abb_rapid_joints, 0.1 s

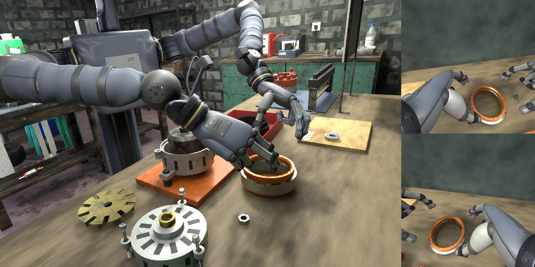R joints 93 24 -100 71 92 -33 53, 694 0 104, -7 55 -83, 99 13 0, 83, tips 15 -3 125, 23 96 126, 6 96 125, -10 40 66, -21 39 60. L joints 115 36 -131 99 47 -33 129, 664 127 110, 25 -53 -81, -93 -37 -5, 84, tips 15 3 124, 24 -96 125, 6 -96 125, -10 -40 66, -22 -39 60. Torso joints 607. Camera 1002 -344 345, -75 55 -37, 62 78 -9
T_ROB_R: MoveAbsJ [92.7,24.1,-100.4,71.1,91.7,-33.5,52.6], vmax, fine, tool0;
T_ROB_R: g_MoveTo 83.3;
T_ROB_R: Set_thumb [14.9,-2.6,124.6];
T_ROB_R: Set_index [23.3,95.6,125.6];
T_ROB_R: Set_middle [6.4,95.9,125.3];
T_ROB_R: Set_ring [-9.8,39.9,66.0];
T_ROB_R: Set_little [-21.4,38.8,59.6];
T_ROB_L: MoveAbsJ [114.6,36.3,-130.6,99.1,47.2,-33.0,128.6], vmax, fine, tool0;
T_ROB_L: g_MoveTo 84.2;
T_ROB_L: Set_thumb [14.6,3.1,124.5];
T_ROB_L: Set_index [23.7,-96.0,125.2];
T_ROB_L: Set_middle [6.3,-96.3,125.3];
T_ROB_L: Set_ring [-9.6,-40.1,65.7];
T_ROB_L: Set_little [-21.5,-39.0,59.7];
Set_torso [607.2];

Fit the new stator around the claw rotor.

T_ROB_R: g_MoveTo 83.2;
T_ROB_R: Set_thumb [15.7,-2.7,124.5];
T_ROB_R: Set_index [23.3,95.8,125.5];
T_ROB_R: Set_middle [6.3,96.1,125.3];
T_ROB_R: Set_ring [-10.6,40.0,66.0];
T_ROB_R: Set_little [-21.0,38.8,58.9];
T_ROB_L: MoveAbsJ [114.5,36.5,-130.0,99.8,51.8,-35.5,126.3], vmax, fine, tool0;
T_ROB_L: g_MoveTo 84.3;
T_ROB_L: Set_thumb [14.7,3.2,124.4];
T_ROB_L: Set_index [23.3,-96.3,124.9];
T_ROB_L: Set_middle [6.3,-96.0,124.9];
T_ROB_L: Set_ring [-9.7,-40.1,65.3];
T_ROB_L: Set_little [-21.1,-39.1,59.7];
